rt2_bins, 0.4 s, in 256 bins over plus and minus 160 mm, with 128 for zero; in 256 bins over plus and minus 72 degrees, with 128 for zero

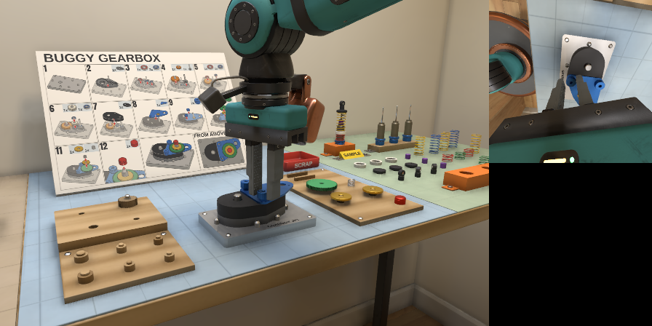R 456 0 867, 0 0 -100, 100 -1 0, 23. Camera 132 411 1044, 64 -73 -26, -75 -66 0

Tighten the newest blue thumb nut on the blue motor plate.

0 128 128 128 128 128 155 203
